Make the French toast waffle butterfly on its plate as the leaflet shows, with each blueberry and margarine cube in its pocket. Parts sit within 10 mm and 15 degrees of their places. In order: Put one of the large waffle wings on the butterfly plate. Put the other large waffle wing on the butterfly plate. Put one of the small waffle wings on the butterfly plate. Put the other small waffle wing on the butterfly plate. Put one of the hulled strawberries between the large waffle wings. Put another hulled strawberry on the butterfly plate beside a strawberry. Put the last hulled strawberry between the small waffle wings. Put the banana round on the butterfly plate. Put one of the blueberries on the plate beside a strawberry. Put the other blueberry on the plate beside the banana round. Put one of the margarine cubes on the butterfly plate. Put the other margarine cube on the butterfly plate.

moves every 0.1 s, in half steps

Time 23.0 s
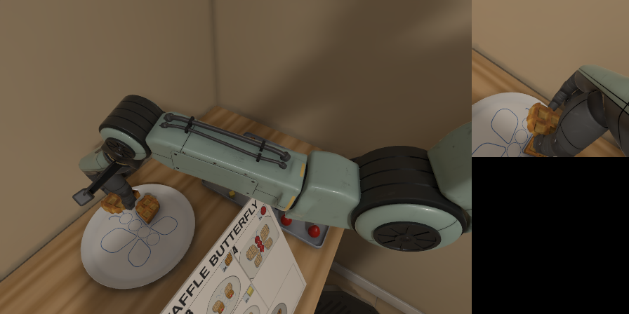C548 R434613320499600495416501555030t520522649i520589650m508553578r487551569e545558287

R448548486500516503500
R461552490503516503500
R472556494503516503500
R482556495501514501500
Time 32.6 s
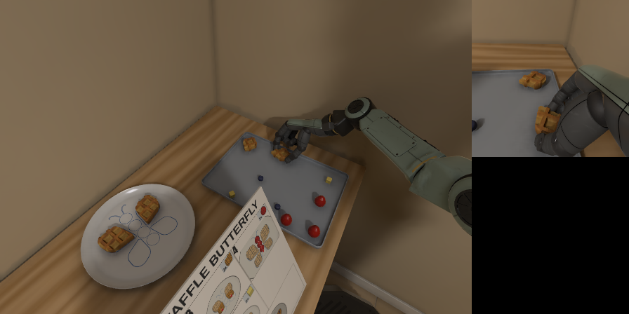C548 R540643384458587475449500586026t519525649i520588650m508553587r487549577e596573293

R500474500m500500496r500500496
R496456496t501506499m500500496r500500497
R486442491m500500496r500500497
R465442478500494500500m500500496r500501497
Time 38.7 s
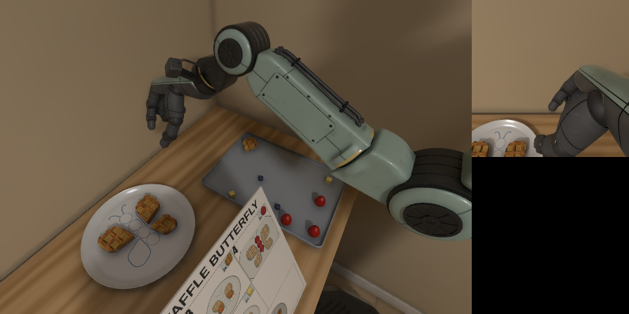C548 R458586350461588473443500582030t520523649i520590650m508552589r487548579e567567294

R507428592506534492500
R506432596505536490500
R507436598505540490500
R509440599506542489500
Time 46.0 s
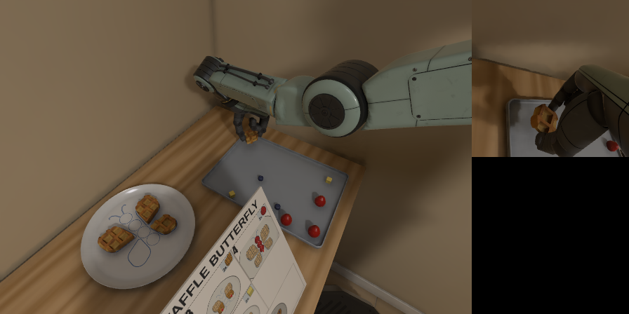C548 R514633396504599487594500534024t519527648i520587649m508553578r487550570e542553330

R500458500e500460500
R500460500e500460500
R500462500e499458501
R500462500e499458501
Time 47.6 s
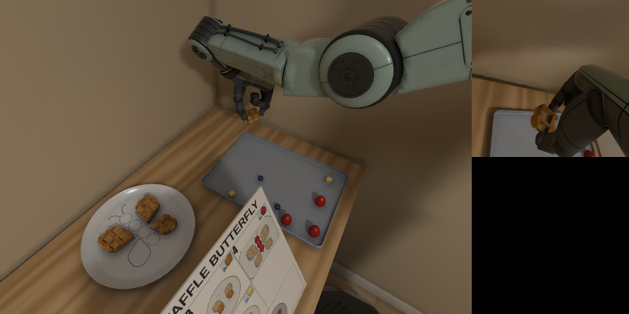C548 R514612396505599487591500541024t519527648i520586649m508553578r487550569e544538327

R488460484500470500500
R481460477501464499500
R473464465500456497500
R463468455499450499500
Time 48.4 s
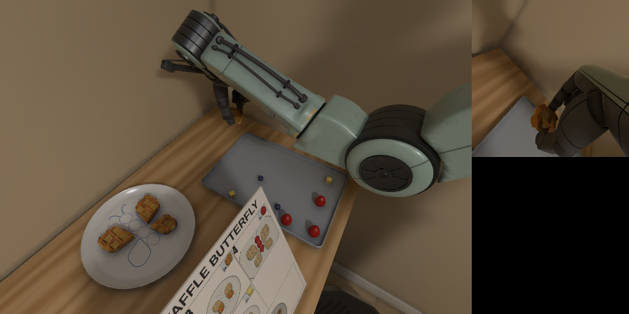C548 R498599378514599495537500593023t519528648i520586649m508553578r487550569e552557304

R455502444500442500500
R455504444500442500500
R455504444500442500500
R455504444500444500500
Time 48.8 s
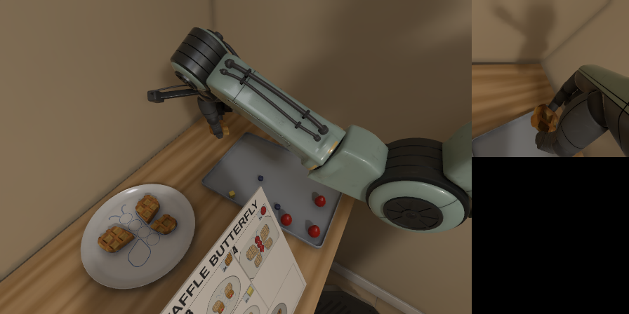C548 R488600366515599502493499600023t520528648i520586649m508553578r487551569e558563295

R455506444499444501500
R455506444499442501500
R455506444499442501500
R455508444499442501500
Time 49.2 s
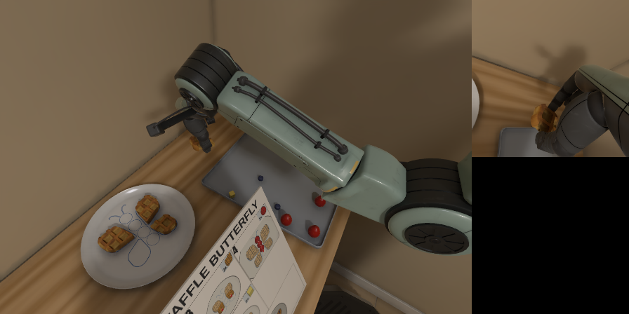C548 R479601355514599507455500589023t520528648i520586649m508553578r487551569e563567289

R456506445499442501500
R456506445499444501500
R455508444499444501500
R455510444500442500500
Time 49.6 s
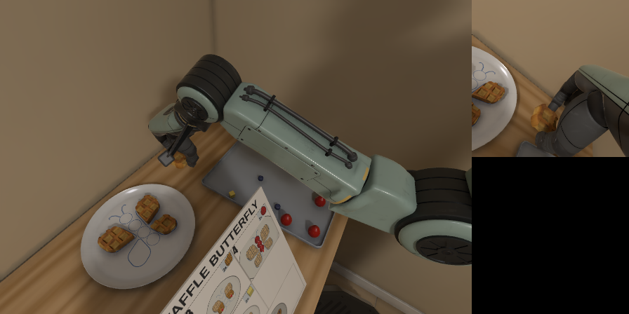C548 R468602341510599514418500557023t520528648i520586649m508553578r487551569e565568286

R456508445500442500500
R456508445497442500500
R455508444497442500500
R455510444499442501500
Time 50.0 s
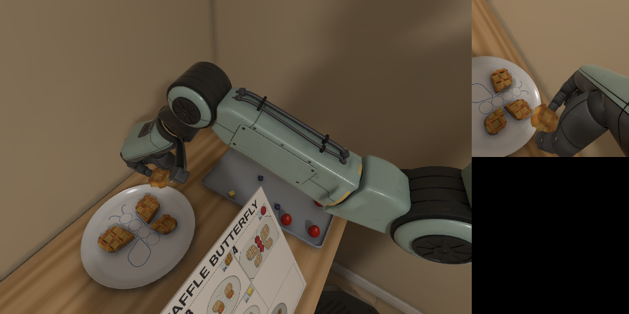C548 R458604328504598517401501515023t520528648i520586649m508553578r487551569e563568286

R455512444499442501500
R455516446499442501500
R456522448497444500500
R458530449497444500500
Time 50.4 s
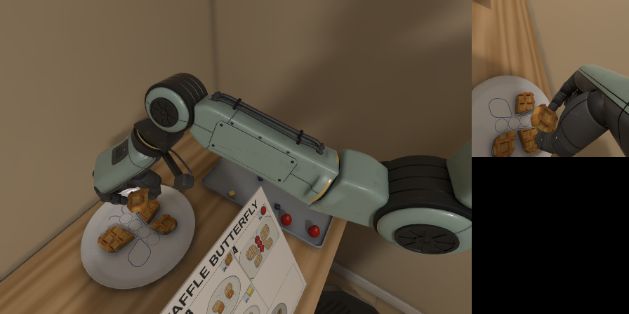C548 R447608316496598517404501471023t520528648i520586649m508553578r487551569e557565288

R460540452497442503500
R464548457497444503500
R473552465497450500500
R479552475497454500500
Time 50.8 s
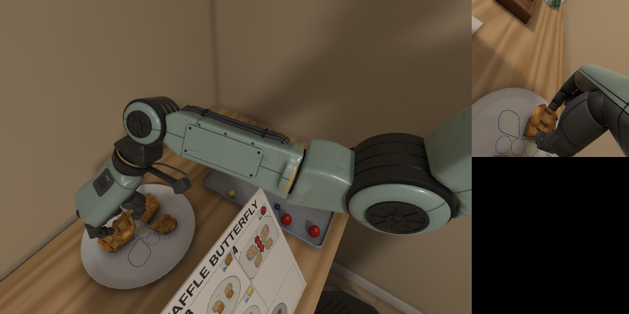C548 R440619307490599514424501435023t520528648i520586649m508553578r487551569e547558292

R486552483499460501500
R492548491499466501500
R495544494499470501500
R497536497500476500500
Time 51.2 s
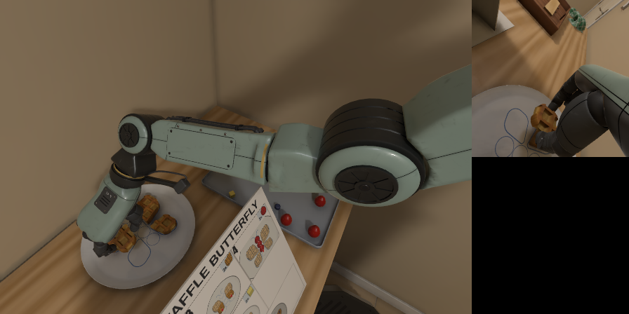C548 R438630305486598510443500418023t520528648i520586649m508553578r487551569e537550296

R501528499500482500500
R501514501
R501504501500498500500
hold
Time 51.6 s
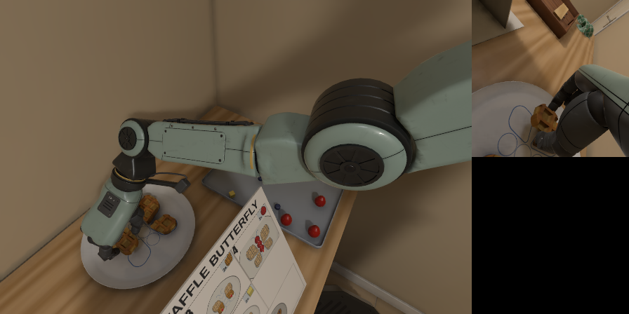C548 R438633305485598509448500414023t520528648i520586649m508553578r487551569e532545298

hold
R512510492
R523522486
R522534488
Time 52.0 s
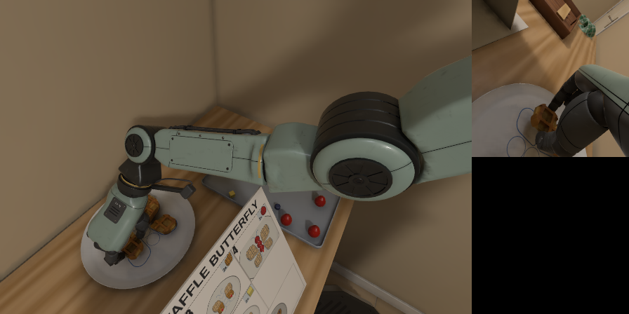C548 R441636303485598509448500414023t520528648i520586649m508553578r487551569e535548297

R512536492
R504530496
R501522499
R500512500
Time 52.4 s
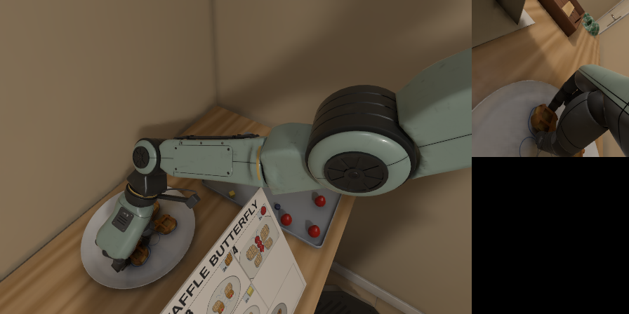C548 R442643302485598509448500415023t520528648i520586649m508553578r487551569e533546297

hold
hold
hold
Rt500504500i500496500
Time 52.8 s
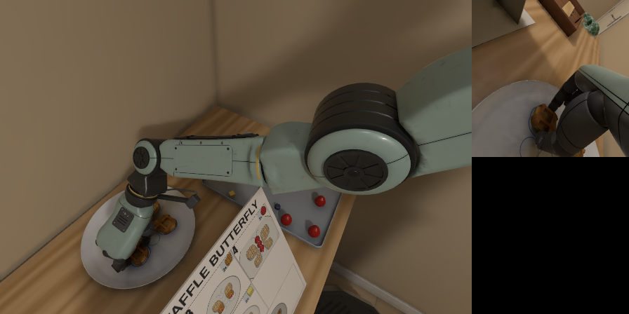C548 R442642302485598509448500415023t520528648i520586649m508553578r487551569e533546298

Rt500501500i500499500
Rt500499500i500501500
hold
Rt500499500i500501500
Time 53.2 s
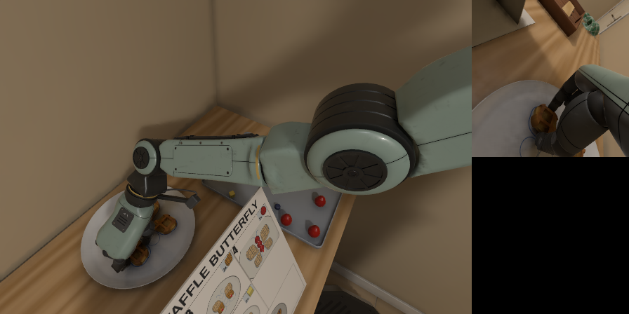C548 R442643302485598509448500415025t519527648i520588650m508553578r487551569e533546298

Rt500499500i500501500
Rt500497500i500503500
Rt500496500i500504500
hold
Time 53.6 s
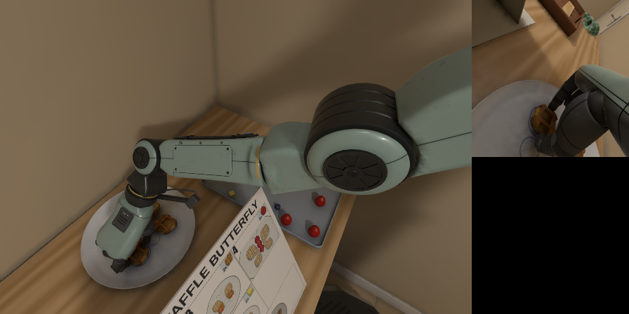C548 R442643302485598509448500415030t519523648i520591650m508553578r487551569e533546298

Rt500496500m500499505r500499504
Rm500500507r500499506
Rm500500507r500498508
Rm500500506r500499506
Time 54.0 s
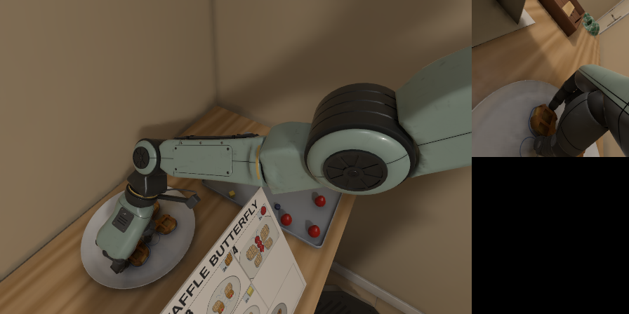C548 R442643302485598509448500415033t519521648i520592650m508553585r487549575e533546298

Rm500500505r500499504
R500496500
R500482500
R501464501499500499500
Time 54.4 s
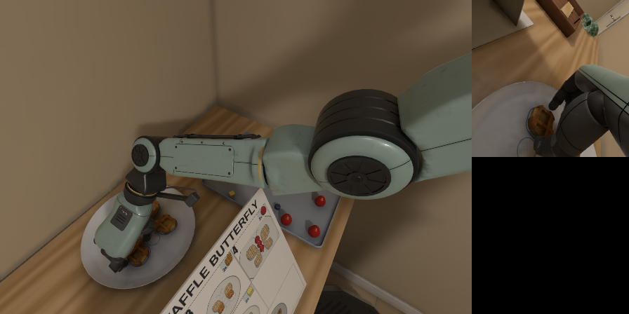C548 R442641302485598509448500415033t519520648i520592650m508553589r487548579e534547297

R507446507496504496500
R516438517493512490500
R537446542488522484500
R559458565485528481500
